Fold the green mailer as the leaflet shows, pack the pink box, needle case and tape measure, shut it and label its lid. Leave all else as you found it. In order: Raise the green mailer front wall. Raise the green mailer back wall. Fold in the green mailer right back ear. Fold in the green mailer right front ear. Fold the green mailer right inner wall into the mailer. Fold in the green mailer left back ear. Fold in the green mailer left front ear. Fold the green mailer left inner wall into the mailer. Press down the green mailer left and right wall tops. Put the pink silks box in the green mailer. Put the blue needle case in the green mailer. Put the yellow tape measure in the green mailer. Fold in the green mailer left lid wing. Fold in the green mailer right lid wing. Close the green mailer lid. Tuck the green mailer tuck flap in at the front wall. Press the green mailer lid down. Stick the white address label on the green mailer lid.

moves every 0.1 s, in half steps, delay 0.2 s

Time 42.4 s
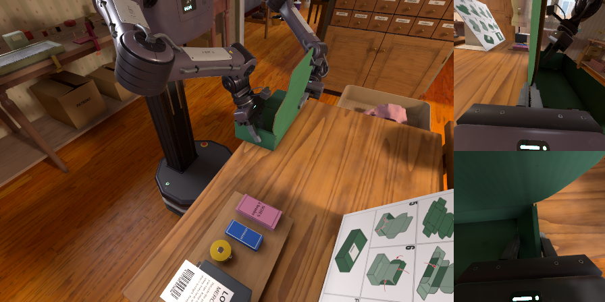C545 R525634397540588476448500414035e459544353 L562626432448524418415498553003e551558536

R494498497500500500487
R496494497500500500490
R495494495498500500490
R495494493498500500490
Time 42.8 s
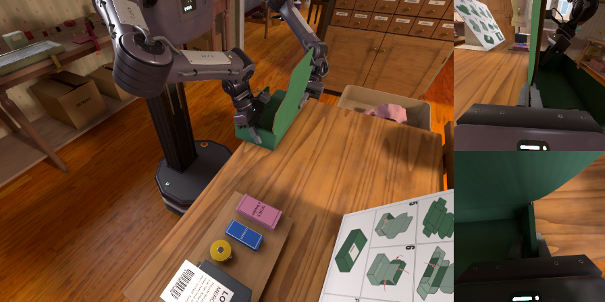C545 R525634396540588476448501414022e458544352 L562626432448524418415498553003e551559536

R495492493498500500490
R497492493498500500492
R497494495500500500494
R498496498500500500495
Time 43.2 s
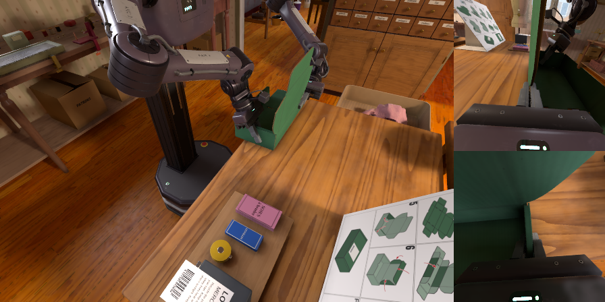C545 R524633395540588476448500414010e457543351 L562626432448523418415499553003e550559536

R498496500500500500495
R498496502500500498495
R498496502
R498496502502500498500
